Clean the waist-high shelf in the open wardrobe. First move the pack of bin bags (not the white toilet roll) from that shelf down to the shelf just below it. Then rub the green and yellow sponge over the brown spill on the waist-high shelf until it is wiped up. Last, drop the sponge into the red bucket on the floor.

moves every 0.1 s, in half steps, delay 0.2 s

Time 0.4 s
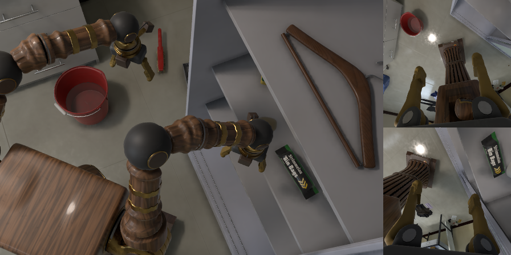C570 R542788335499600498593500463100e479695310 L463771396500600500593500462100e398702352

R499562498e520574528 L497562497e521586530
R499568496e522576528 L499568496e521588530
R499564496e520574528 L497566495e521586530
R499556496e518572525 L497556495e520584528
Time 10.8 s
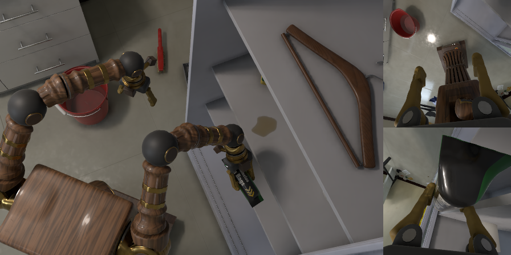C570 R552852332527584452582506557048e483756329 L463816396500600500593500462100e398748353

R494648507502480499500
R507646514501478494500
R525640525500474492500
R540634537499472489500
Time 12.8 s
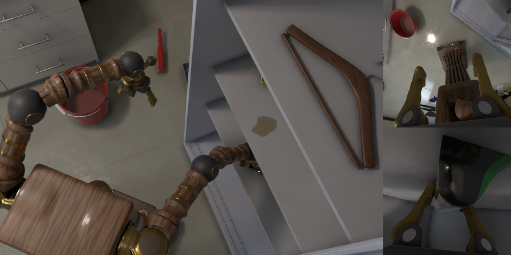C570 R599928363561578485530494595048e517833337 L463816396500600500593500462100e398748353

hold
hold
hold
R494496492500500500527
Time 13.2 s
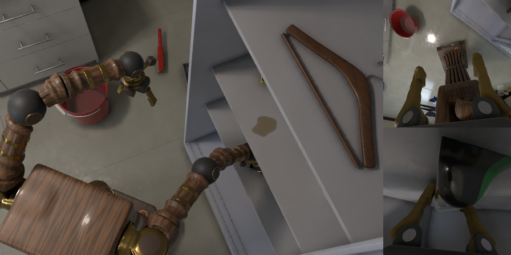C570 R599929363562577486530494595048e518835335 L463816396500600500593500462100e398748353

hold
hold
hold
hold
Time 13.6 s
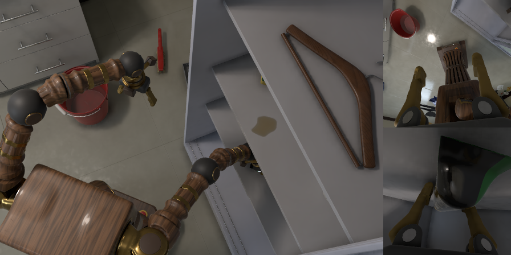C570 R600929363561578485530494595067e518836335 L463816396500600500593500462100e398748353

hold
hold
hold
hold
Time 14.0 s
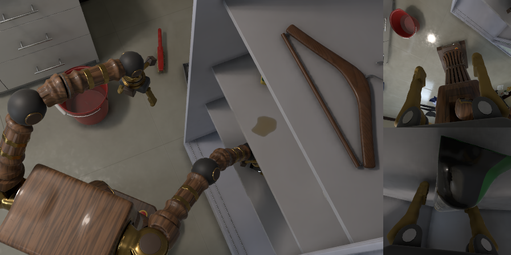C570 R600929363561578485530494595076e518836335 L463816396500600500593500462100e398748353

R483482496
R473468499
R455446505
R436430508502502500500
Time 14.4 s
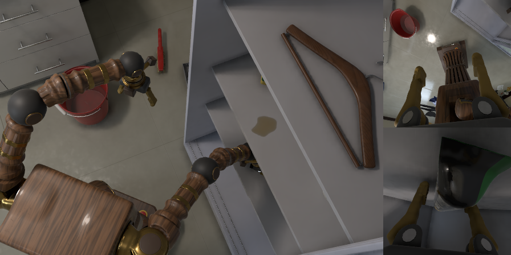C570 R599928364561578486530494595076e518835335 L463816396500600500593500462100e398748353

R415426509503508503500
R397434507507516504504
R377450504513526507500
R363462502516534510505
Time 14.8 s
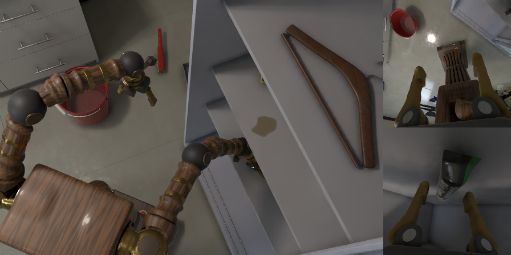C570 R589918366561578486532492594076e510822343 L463816396500600500593500462100e398748353

R359464503519540513500
R363458502521544516503
R374446501525544517500e451430504
R384430501527544517503
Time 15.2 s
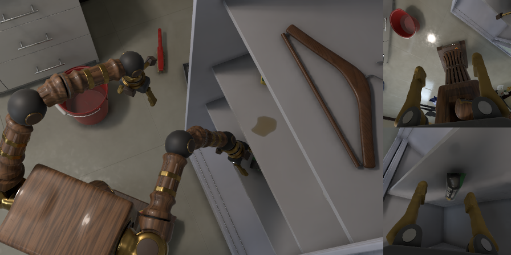C570 R568911367554583483549486586084e496808349 L463816396500600500593500462100e398748353

R396412502529542518500
R406396505529540518500
R416382505530538518500
R422372507532536521505
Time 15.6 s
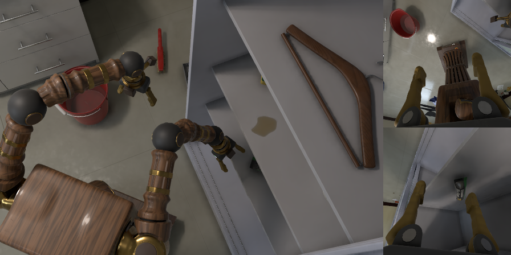C570 R549898367541590485571478567088e486787347 L463816396500600500593500462100e398748353

R427366510534534519500
R431364513536532520500
R437362519536532520500
R446362525539532518505e493416430
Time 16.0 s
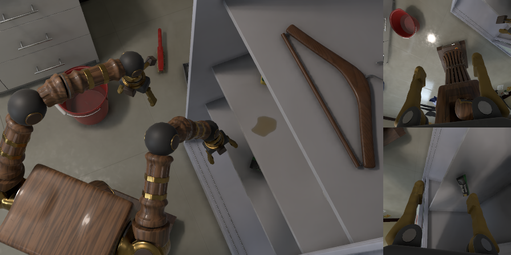C570 R537877369531595496584475548093e482765337 L463816396500600500593500462100e398748353

R461366531539530518500e498430434
R475372535541530517500
R495380542541528517500
R517388548542528515500
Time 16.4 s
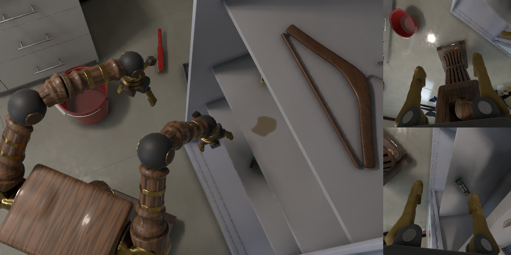C570 R530856374523597512593475528098e480749322 L463816396500600500593500462100e398748353

R543398557542528513500
R567408563543528511500
R588422568543528511500
R603434572541526510500
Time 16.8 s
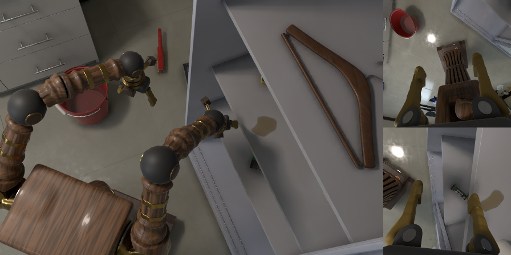C570 R534841381519594529597478509098e483744314 L463816396500600500593500462100e398748353

R615446575539524508500
R620458578537522508500
R624470581537522508500
R623480585535520507500
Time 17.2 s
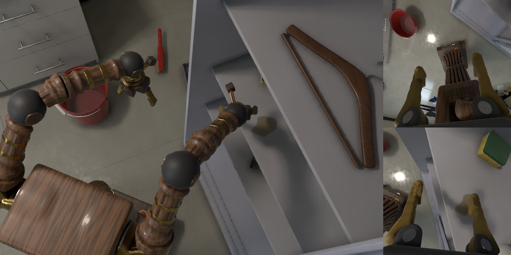C570 R550830394519587546598483491098e496744312 L463816396500600500593500462100e398748353

R618490588535518507500
R610498586533518507500
R589502572530514506500
R565504554524510504500
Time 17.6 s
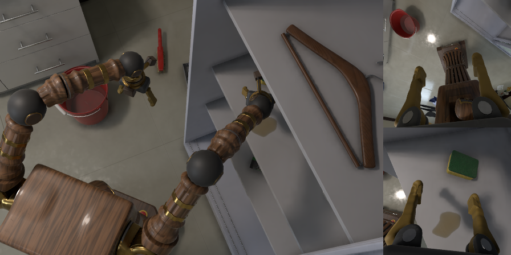C570 R570827408521578559597491478098e511754316 L463816396500600500593500462100e398748353

R535504532
R515502514508504500500
hold
hold
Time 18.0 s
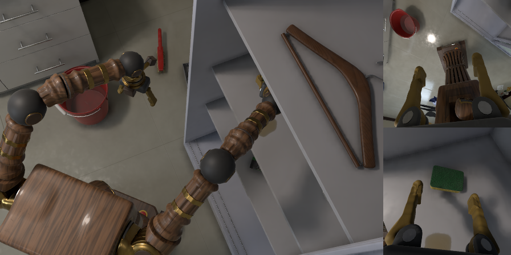C570 R581828418522571567596497472098e520766320 L463816396500600500593500462100e398748353

hold
hold
R498504500
R500510506
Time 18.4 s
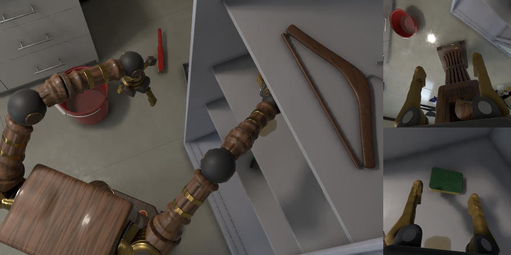C570 R581828418523571567596497471098e521767321 L463816396500600500593500462100e398748353

R506520518
R508528527500502502500
R507534529
R506536524
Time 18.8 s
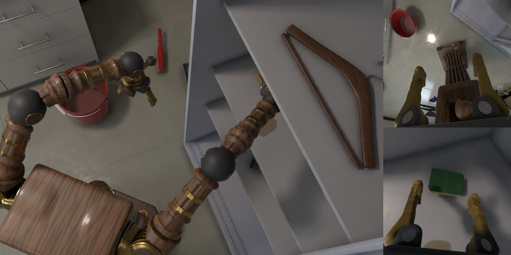C570 R582830421523571567596497471098e521769323 L463816396500600500593500462100e398748353

R504536517
R501536513
R499530506
R498522501
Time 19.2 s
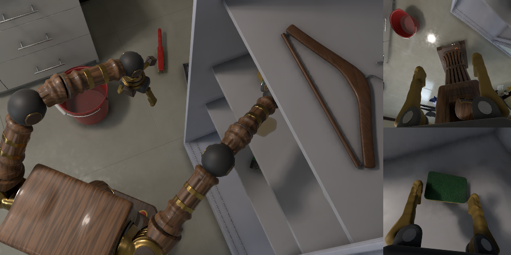C570 R584837427522571566596497471098e523781329 L463816396500600500593500462100e398748353

hold
hold
hold
R493500486502500500475
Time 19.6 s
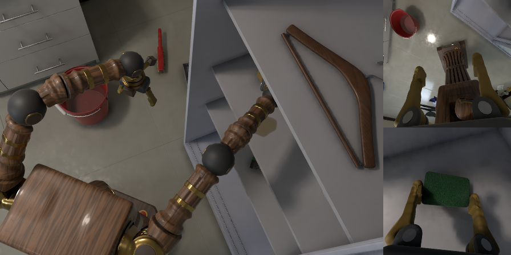C570 R584840429522571567596497471098e523785331 L463816396500600500593500462100e398748353

hold
hold
R493500486500500500500
hold
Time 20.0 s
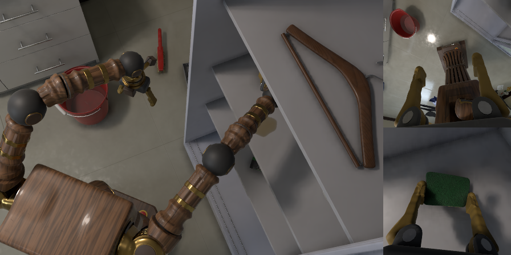C570 R584840428522571567596498471077e523785330 L463816396500600500593500462100e398748353

hold
hold
hold
R495490486
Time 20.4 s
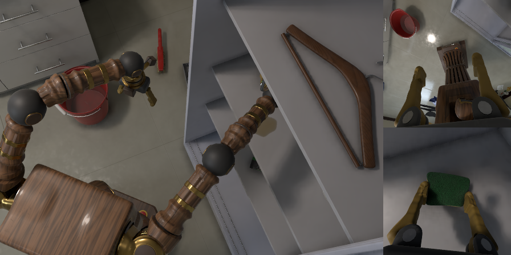C570 R584840428522571567596498471074e523785330 L463816396500600500593500462100e398748353

R494478484
R491458479500498500500
R490440468500494498500
R484428450502484499500e504476485
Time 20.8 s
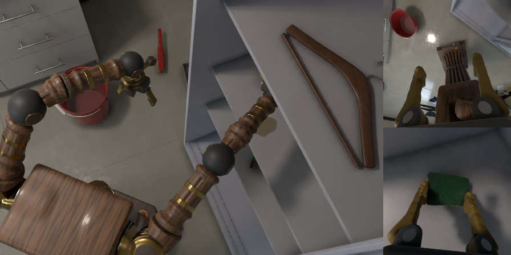C570 R584838428522571567596498471074e523784330 L463816396500600500593500462100e398748353

R478430432502474499500
R472448416502466500500
R468468407500460500500
R467498405500456500500
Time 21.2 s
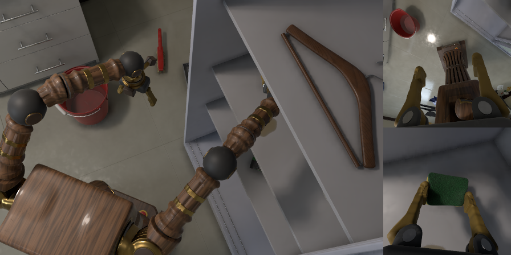C570 R581827420514571569598497483074e524771321 L463816396500600500593500462100e398748353

R468520407500456500500
R472532423500462500500
R478530441500472500500
R485520463500482500500
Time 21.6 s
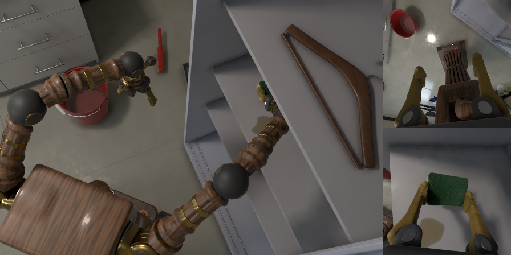C570 R577828407500571571600497503074e529765310 L463816396500600500593500462100e398748353

hold
hold
hold
hold
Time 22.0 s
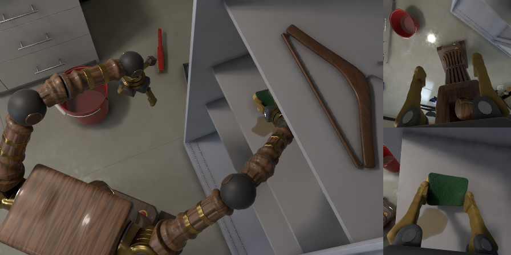C570 R575831402493570571599497514074e533765303 L463816396500600500593500462100e398748353

hold
hold
R498506493
R498514491
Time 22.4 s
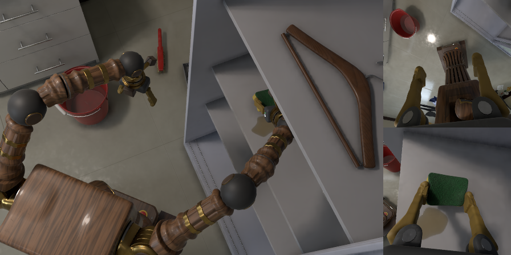C570 R575831402492571570599497514074e533766303 L463816396500600500593500462100e398748353

R497530487
R497540481
R499544471
R504540460
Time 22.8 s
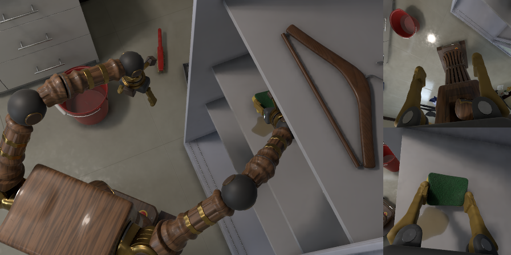C570 R575835401492571570599497514074e535767303 L463816396500600500593500462100e398748353

R515528440
R526518422
R535510406
R539506396
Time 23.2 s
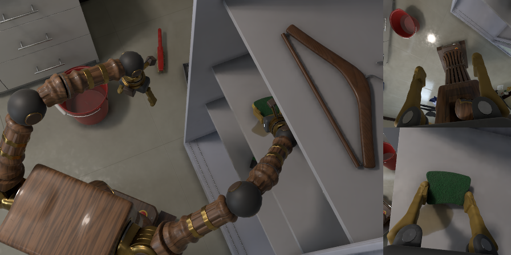C570 R577840394492570571599497514074e538768296 L463816396500600500593500462100e398748353

R537504398
R528504408
R505502441e502504499
R480502480e495500526
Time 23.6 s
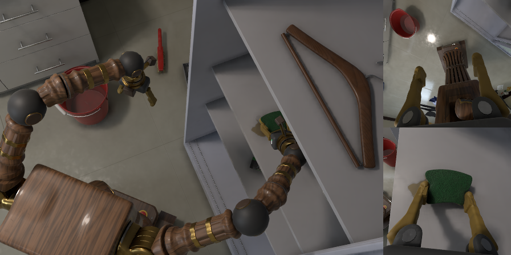C570 R582841381492570571599497514074e541767287 L463816396500600500593500462100e398748353

R458502526
R446500558
R439500577
R437500583
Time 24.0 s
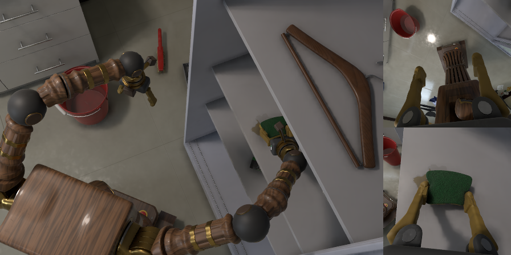C570 R578841380493570571599497514074e540765285 L463816396500600500593500462100e398748353

R442500566
R449502537
R468502488
R489502446
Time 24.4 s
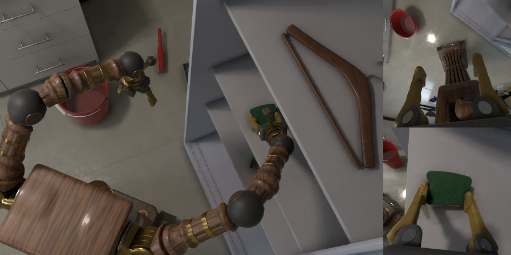C570 R570841391493570571599497514074e537764293 L463816396500600500593500462100e398748353

R508502413
R518502397
R519502395
R512502406
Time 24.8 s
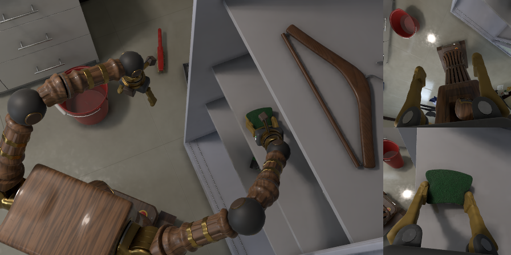C570 R569841383493570571599497514074e538762287 L463816396500600500593500462100e398748353

R495502441
R479500484
R465500530e491502568
R456500565
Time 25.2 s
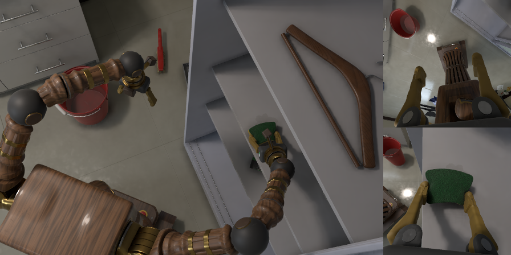C570 R570841371493570571599497514074e539761274 L463816396500600500593500462100e398748353

R453500587
R453498595
R449488592
R447474587
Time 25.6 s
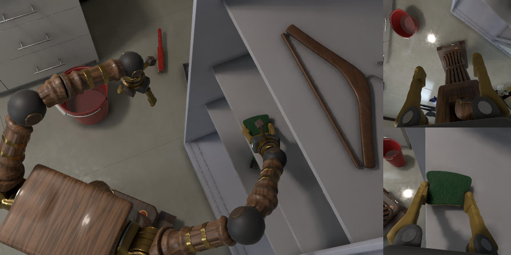C570 R564841383493571570599497514074e536760284 L463816396500600500593500462100e398748352

R441454578
R442438566
R448436549
R461446531
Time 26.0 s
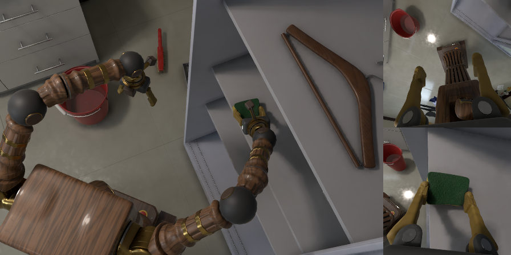C570 R556837395492571570599497514074e532758293 L463816396500600500593500462100e398748352

R477466517
R488482507
hold
hold
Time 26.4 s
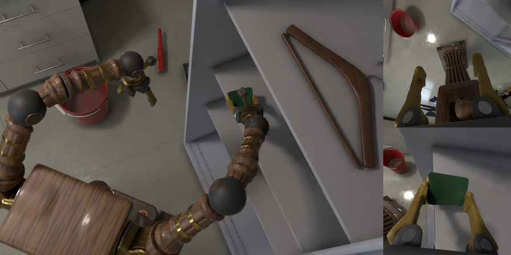C570 R550829401492571570599497514074e524753298 L463816396500600500593500462100e398748353

hold
hold
hold
hold
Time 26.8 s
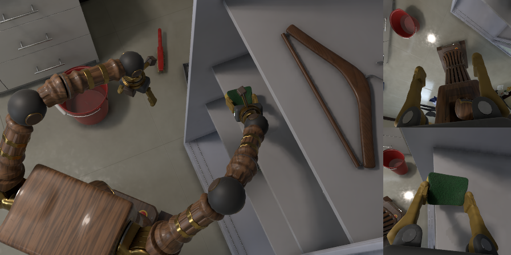C570 R550829401492571570599497514074e524753298 L463816396500600500593500462100e398748353

R500498494
hold
R501496494
hold
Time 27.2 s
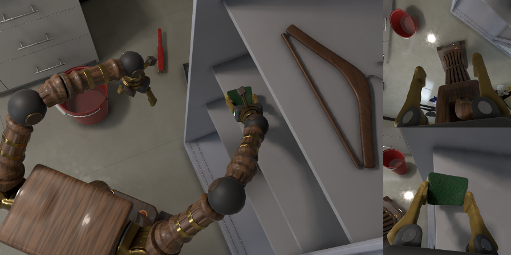C570 R550829401492571570599497514074e524753298 L463816396500600500593500462100e398748353

hold
R499498496
hold
R490498498501498502500 L499500498500500498500
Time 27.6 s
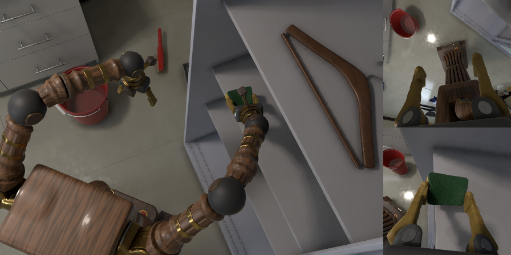C570 R550829401492571570599497514074e524753298 L463816396500600500593500462100e398748353

R477498500505494505500 L500504502497502495500
R451498506510486511500 L502508509494502490492
R423500511516478517500 L501516519490504483500
R401502516522470520500e550556513 L503520528487506478491
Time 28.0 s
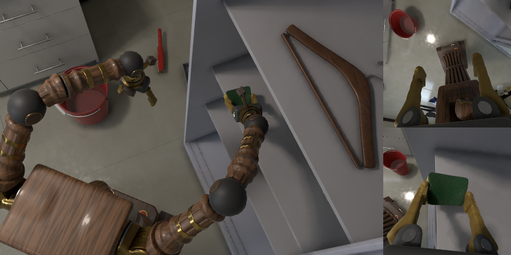C570 R547829402488569572599499517074e526754297 L463817397502600499592498462094e397748354

R390502517525466523500 L504524534484508473500
R384504518527464525500 L503526536483508471494
R383510515528464526500 L503526538481508468500
R385516514528464526500 L500524539482508466493
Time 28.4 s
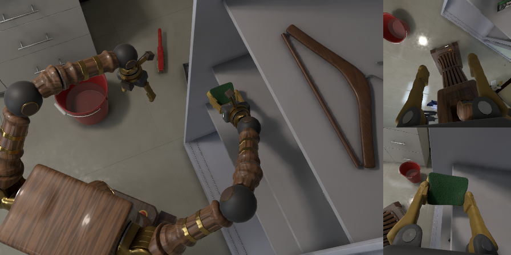C570 R531830405468557575594508534074e534761294 L464820402515598490590482459079e392752362

R387520514531466524500 L498522539482508466500
R389526513533466525500 L498522539482508466496
R390530511533468525500 L499524537481508468500
R392536510535468525500e520626567 L502530533481508468500
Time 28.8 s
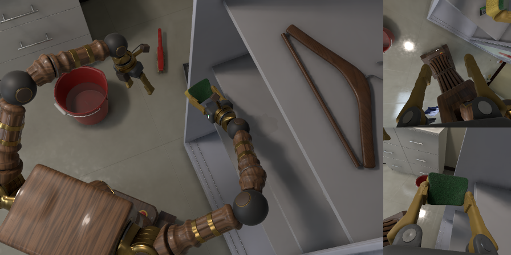C570 R514833408449542575585513551074e542773294 L464824408530593480584465458069e387756370

R393538508535468525500e505624576 L506536533481508468500
R391542505535470525500 L510542527481508468500
R389542505535472525500 L512548524483506471500
R401538501533476523500 L514546516486506476500
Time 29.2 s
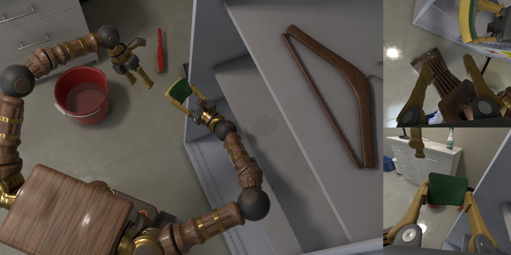C570 R497838410431521570573512568074e548791300 L465829414544584469574446459068e382766380

R419530500526482519500 L512540509488504481500
R445520498519488513500 L510526502
R468510496
L499504496
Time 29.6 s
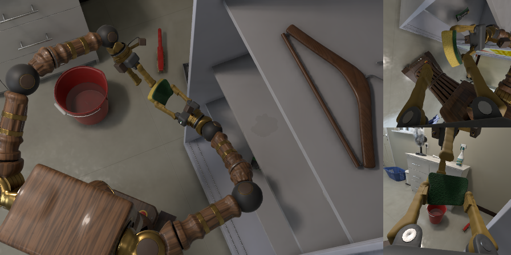C570 R481845411421499561561508579074e546810310 L468837418554574460564433462068e381779388

hold
hold
L497500495
hold
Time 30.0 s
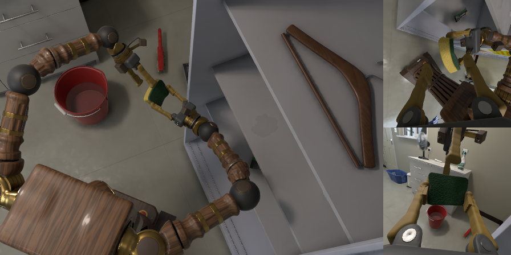C570 R479845411420497560560507580074e545812311 L468837418555573460563432462068e381780388

hold
L498498493
hold
hold
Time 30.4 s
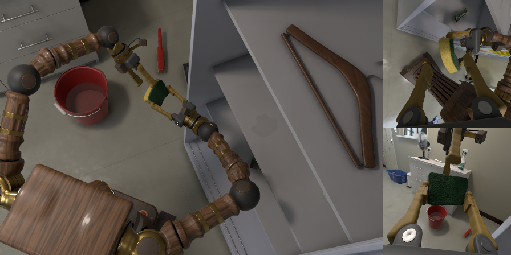C570 R479845411420497560560507580074e545812311 L469837418555574460563432462068e381780388

hold
L500504492
L505510489
L515520483498502500500
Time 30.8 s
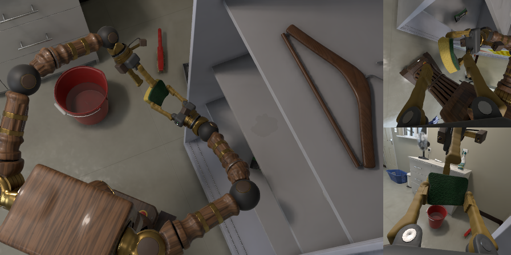C570 R479845411420497560560507580074e545812311 L469837418555574460563432462068e381779388

L522528479
L527536476
L527536474
L522532477
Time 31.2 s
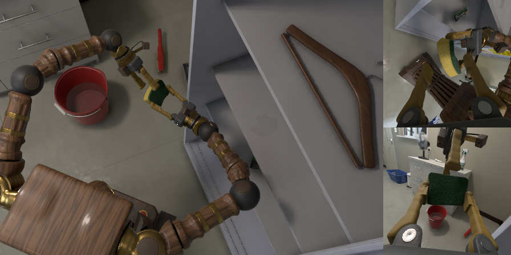C570 R479845411420497560560507580074e545812311 L472841416554573459563432462068e384782388

L515522481
L509512488500500498500
L502506490
hold
